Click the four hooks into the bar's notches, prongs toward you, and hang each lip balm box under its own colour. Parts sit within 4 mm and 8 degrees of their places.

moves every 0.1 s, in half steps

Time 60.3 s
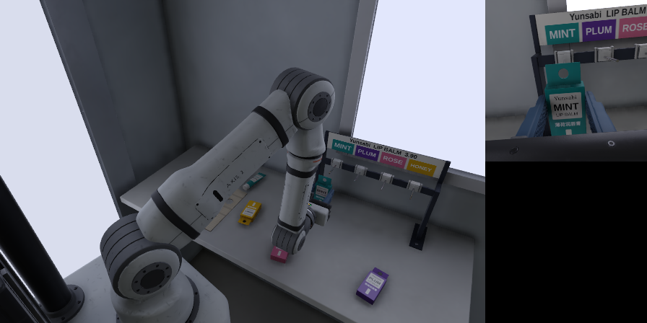C534 R561656434557502582582499443045e528561385

R511496525
R505498509
hold
hold
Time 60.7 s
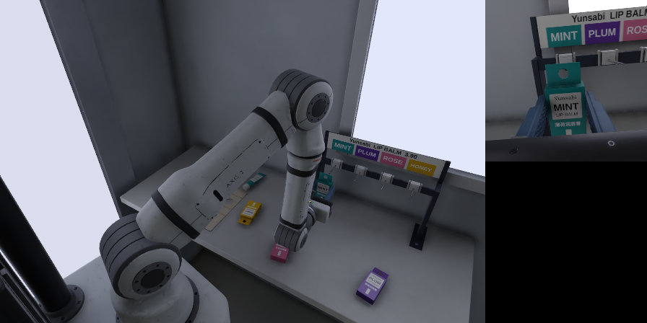C534 R563656436556501583583499444045e528562387

R508502506
R513502515
R519504521
R517504522
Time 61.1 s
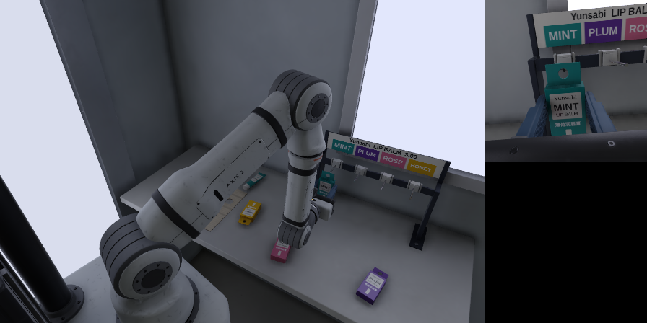C534 R565656439556501583583499444045e528562387

R517502522
R516502524
R516502524
R514504522
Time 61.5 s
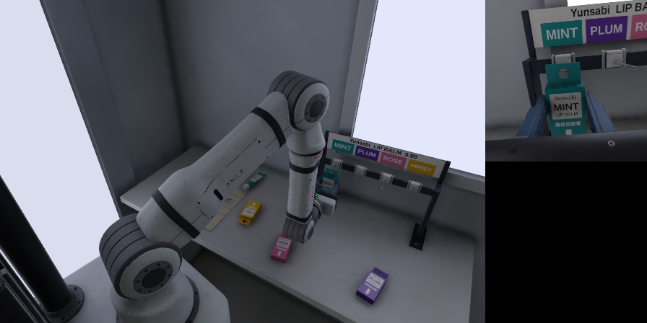C534 R569657444556501583583499444045e527563389

R513504518
R509506513
R507504507
hold
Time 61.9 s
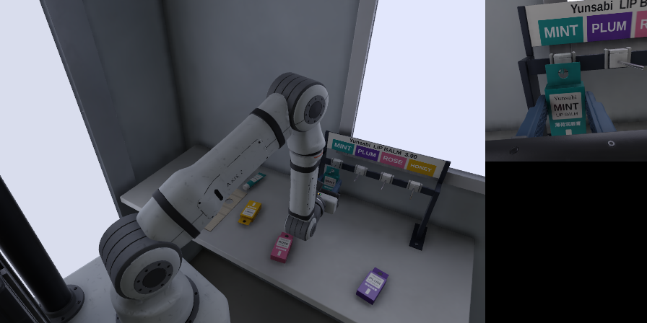C534 R571658446556500583583499444045e527565391

hold
hold
R500502500500500500513
hold
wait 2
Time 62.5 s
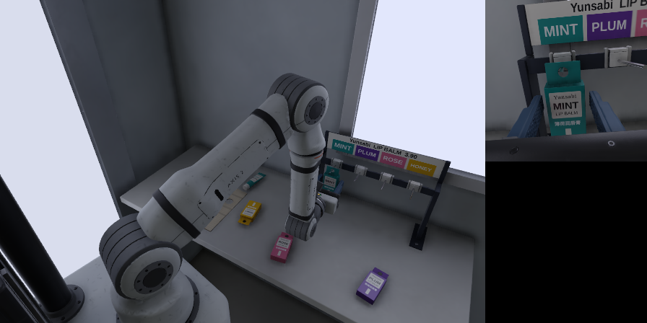C534 R571658446556500583583499444058e527565391

hold
hold
R488498484
R475494463
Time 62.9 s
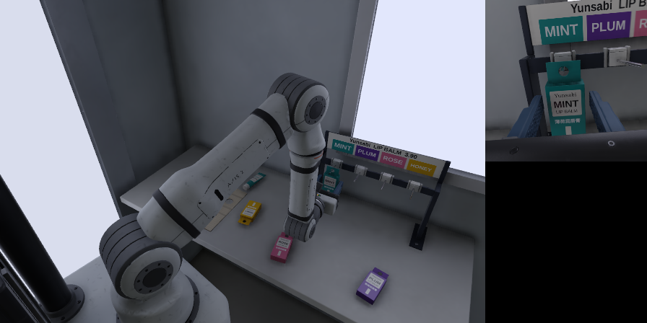C534 R569658444556501583583499444058e527565390

R459492440501500501503
R453492427497500503500
R463498420486504505500
R482504420474508507500
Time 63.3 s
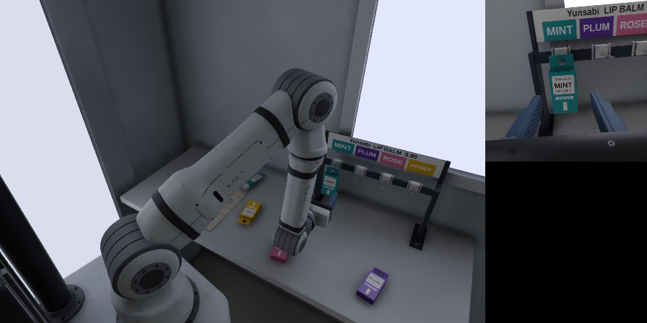C534 R561657429558507581582498442061e529561384

R502510431467510508500
R514514444464512511500
R522516453464512511500
R525516456462510512500
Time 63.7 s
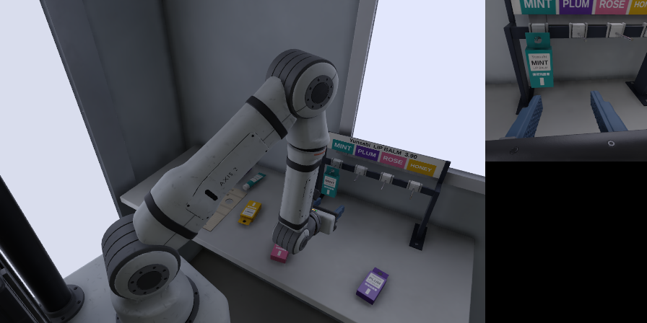C534 R565660418563531572577488438061e526550375

R528516456462510512500
R529514455464510514500
R531514454465510515500
R530514452465510515500
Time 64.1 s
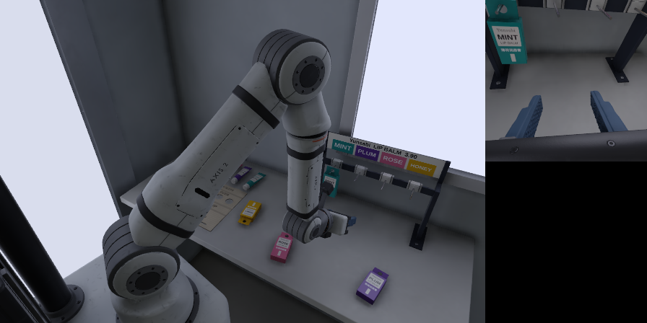C534 R571663408563554557575480436061e520540369

R530516452465510518500
R528516453466510519500
R528514451469510520500
R525514450470510521500
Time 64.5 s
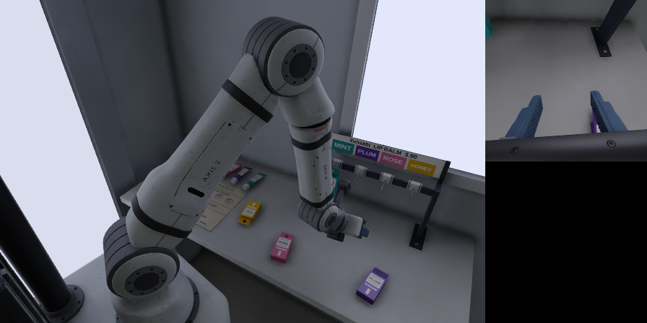C534 R577666398557572538573475437061e516535365

R525514450472510522500
R527512452474510525500
R527512452476512527500
R524514452477512528500
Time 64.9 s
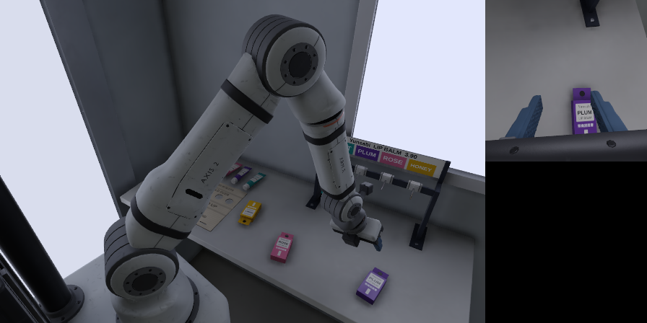C534 R582669388545587520573477435061e516534362

R519520456480510531500
R519524456481510533500
R518532460484508536500
R515540463487508536500
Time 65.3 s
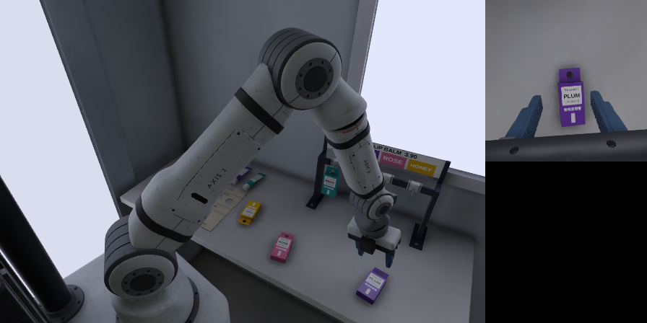C534 R586674380523597507573487433061e522538360

R507550472488506535500
R503554479491504532500
R501550489494502527500
R499542493496502520500
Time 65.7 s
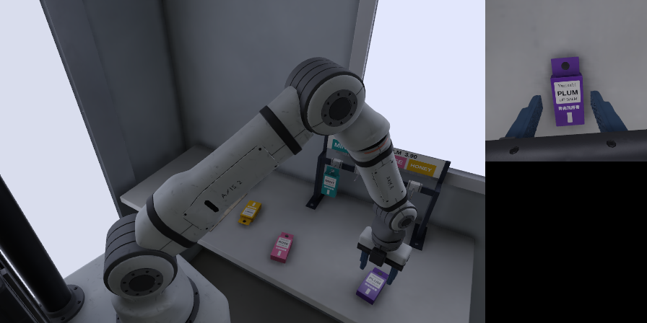C534 R586685376502600501573499431061e532549360

R499524499
R499508499500500503500
hold
hold
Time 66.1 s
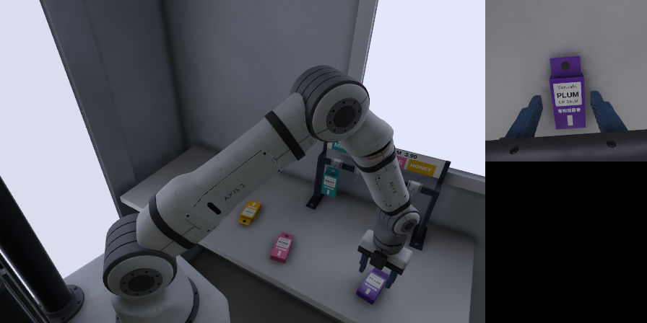C534 R586687376499600500573501431061e534553361

R503514500499500499500
R504526499
R504532499
R503528500
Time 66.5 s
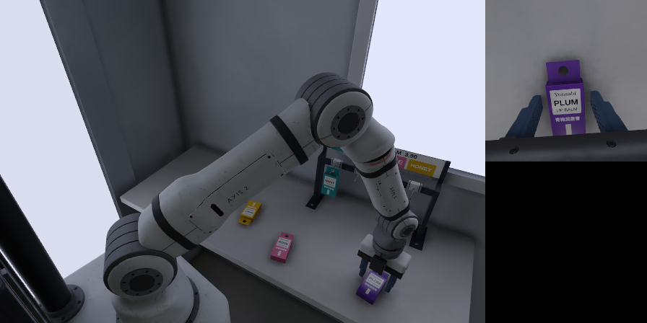C534 R587692376500600500573500431061e536556361

R500518500
hold
hold
R499498499500500500482
hold
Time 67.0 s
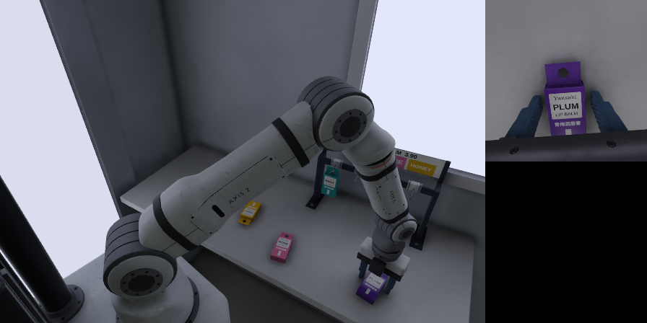C534 R587694376500600500573500431061e537557362

R500500500
hold
hold
hold
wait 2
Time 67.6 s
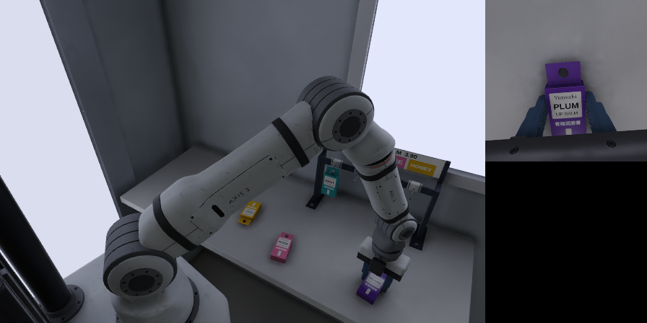C534 R587694376500600500573500431045e537557362

R500476500500500494500
R501450501502500487500
R503424506503498479500
R502416509504494472500
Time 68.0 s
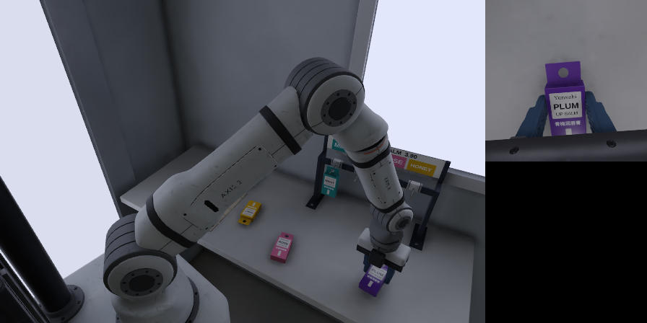C534 R587683376511599501573493432045e532549361

R500424518508492466500
R496440525510492467500
R494456529513490467500
R495466534516488467500
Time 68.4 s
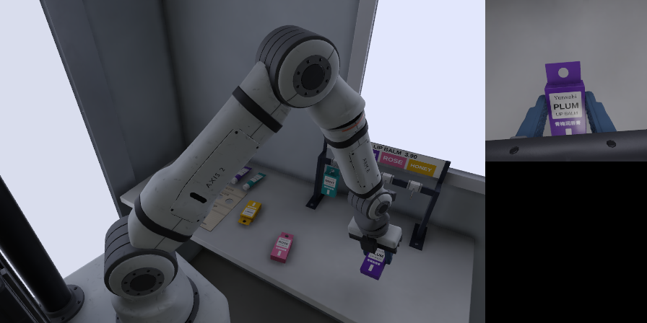C534 R587671382534594510574480436045e521537360

R492474536519488467500
R489478539522490467500
R486482542524490470500
R488484540526490472500
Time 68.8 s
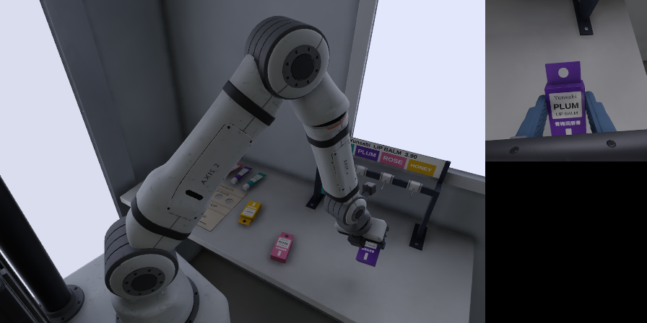C534 R585667390552581527573473438045e517534360

R488486540528490475500
R486488542531490478500
R486486542532490479500
R485486540534488481500
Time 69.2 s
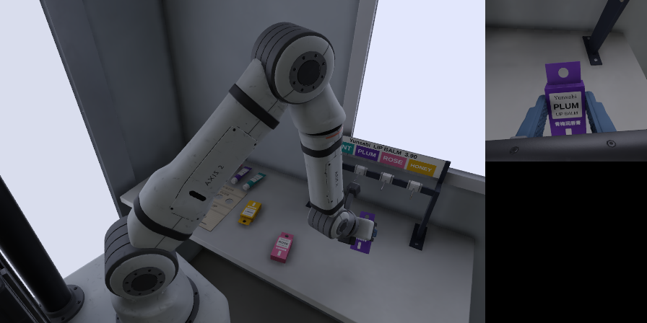C534 R582664398562564546573474437045e519537362

R484486539535490482500
R485486537535490485500
R485486537536490486500
R487484536536490486500
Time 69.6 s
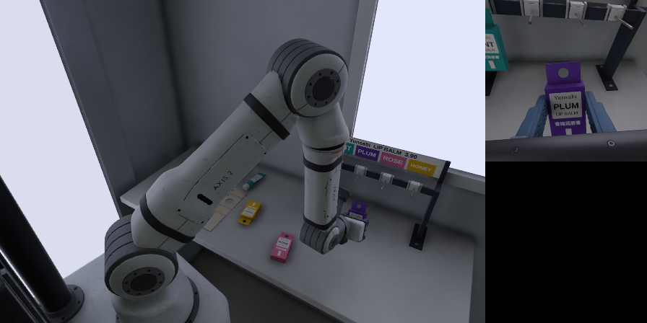C534 R579661406563543564576482437045e525543363

R487486536538490488500
R488484538538490488500
R489486539539490489500
R493486544539490489500
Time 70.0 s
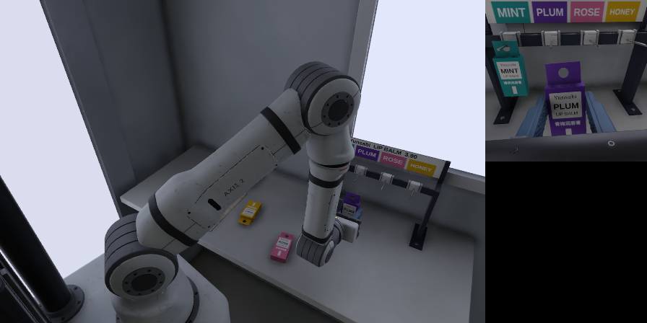C534 R576658414561519577579493439045e532553366

R501486550535488491500
R508488554530490492500
R516492550522494494500
R519496542511496498500
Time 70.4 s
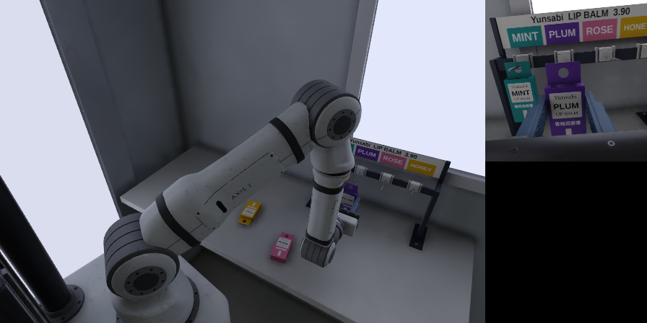C534 R578656425557501582582499443045e536562372

R514496525504498499500
hold
hold
R507500507
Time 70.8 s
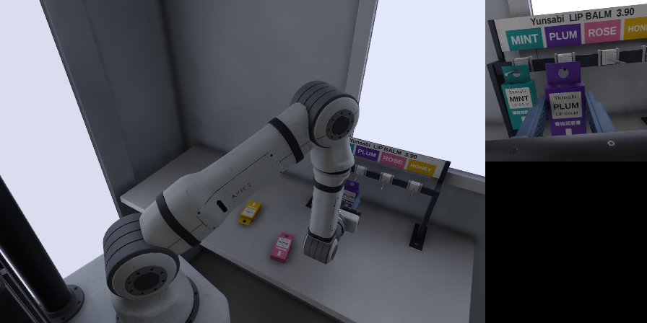C534 R580656427556500583583500444045e536563374

R516502518
R520502525
R518504527
R517502525
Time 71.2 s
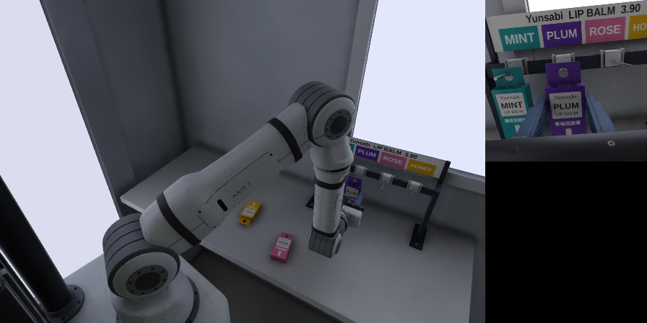C534 R584657432556500583583500444045e536564376

R516504524
R513504521
R509506516
R507504507
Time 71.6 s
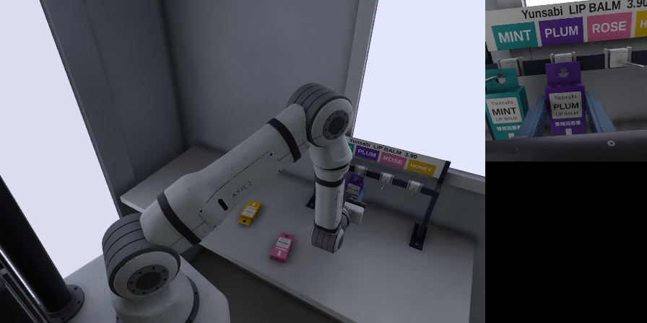C534 R586658436556500583583500444045e535566378

hold
hold
R500500500
R500500500500500500513
hold
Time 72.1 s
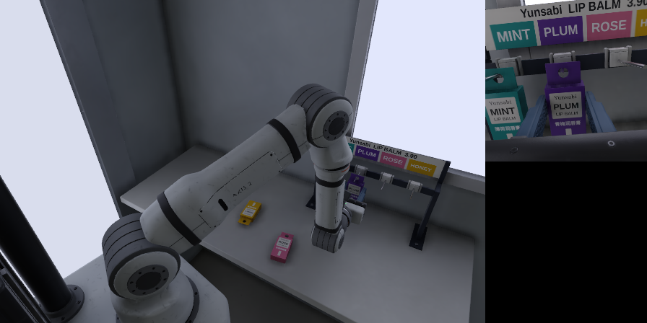C534 R586658436556500583583500444046e536566379

hold
hold
hold
hold
R488498484
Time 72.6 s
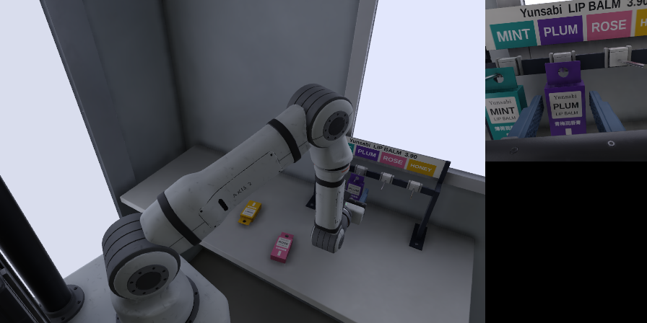C534 R586658436556500583583500444058e536567379

R474496465499500499500
R458492441499500499503
R447492429496500501500
R443500433485502508500
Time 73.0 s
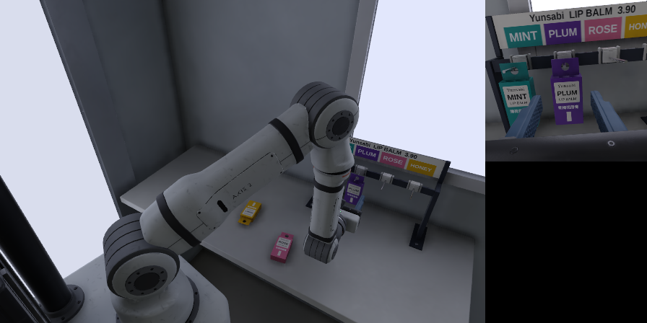C534 R579657425556502583583499444061e536563373

R441506448474502513500
R444512467467502514500
R453514480464502514500
R458516489461500513500
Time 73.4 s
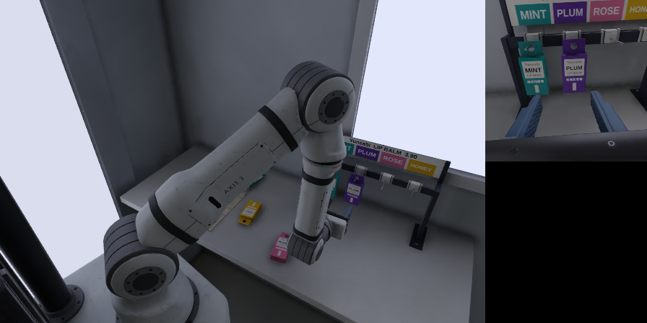C534 R568659417557524579582494443061e530552370

R459516493461500513500
R459516493461500513500
R461518495461498513500
R461518495462496515500
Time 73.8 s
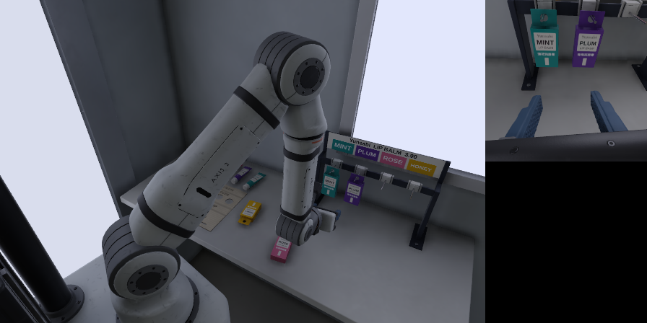C534 R560663416553550569583487446061e519541371

R459516493462496515500
R456514493462498515500
R455516492462496515500
R455516492464496516500
